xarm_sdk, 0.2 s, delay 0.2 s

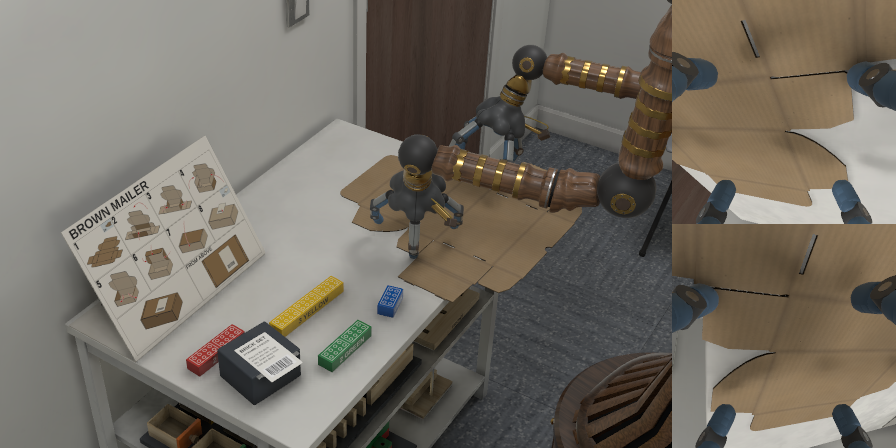R 622 95 53, 14 39 -91, 30 86 41, 149, tips 0 -84 179, 85 0 179, 0 85 179, -85 0 179. L 566 367 52, 28 -31 -91, -59 69 -42, 146, tips 0 81 179, 84 0 179, 0 -84 179, -84 0 179. Base. Camera -700 1735 1445, 60 -53 -60, -67 -74 -1
right.set_servo_cartesian([622.1, 94.7, 53.4, 155.5, 0.1, 160.5])
right.set_gripper_position(648)
right.move_thumb(0.0, -83.7, 178.9)
right.move_index(84.8, 0.0, 178.9)
right.move_middle(0.0, 84.8, 178.9)
right.move_ring(-84.8, 0.0, 178.9)
left.set_servo_cartesian([566.0, 366.6, 52.5, -155.1, 0.2, -138.9])
left.set_gripper_position(636)
left.move_thumb(0.0, 81.4, 179.2)
left.move_index(84.4, 0.0, 179.1)
left.move_middle(0.0, -84.4, 179.1)
left.move_ring(-84.4, 0.0, 179.1)
base.move(0.0, 0.0, 0.0)

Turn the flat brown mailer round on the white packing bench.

right.set_servo_cartesian([629.1, 91.4, 73.4, 155.1, -0.6, 162.0])
right.set_gripper_position(655)
right.move_thumb(0.0, -85.2, 178.7)
right.move_index(84.4, 0.0, 178.6)
right.move_middle(0.0, 84.4, 178.6)
right.move_ring(-84.4, 0.0, 178.6)
left.set_servo_cartesian([564.8, 369.4, 66.7, -154.7, -0.2, -137.9])
left.set_gripper_position(650)
left.move_thumb(0.0, 84.6, 179.2)
left.move_index(84.6, 0.0, 178.7)
left.move_middle(0.0, -84.6, 178.7)
left.move_ring(-84.6, 0.0, 178.7)
base.move(0.1, 0.0, 0.0)
